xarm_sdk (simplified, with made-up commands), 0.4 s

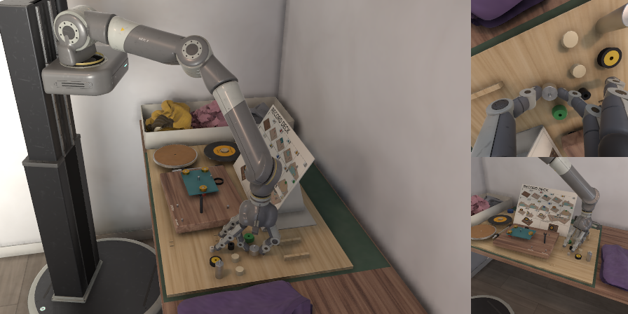R 639 -329 38, -3 0 -100, -99 15 3, 26, tips 0 -25 175, 30 109 170, 0 24 178, -30 110 169. Base. Camera 602 -1379 959, -3 87 -50, 100 5 3
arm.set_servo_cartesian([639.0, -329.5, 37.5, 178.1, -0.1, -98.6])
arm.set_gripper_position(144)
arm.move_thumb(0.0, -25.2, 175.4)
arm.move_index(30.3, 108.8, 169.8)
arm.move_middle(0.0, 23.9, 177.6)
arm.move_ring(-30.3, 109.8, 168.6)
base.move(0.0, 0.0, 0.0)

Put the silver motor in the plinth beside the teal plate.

arm.set_servo_cartesian([638.6, -324.6, 61.9, 178.1, 0.0, -97.1])
arm.set_gripper_position(62)
arm.move_thumb(0.0, -13.8, 171.6)
arm.move_index(30.3, 103.1, 173.0)
arm.move_middle(0.0, 6.9, 172.1)
arm.move_ring(-30.3, 98.0, 175.4)
base.move(0.1, 0.0, 0.0)
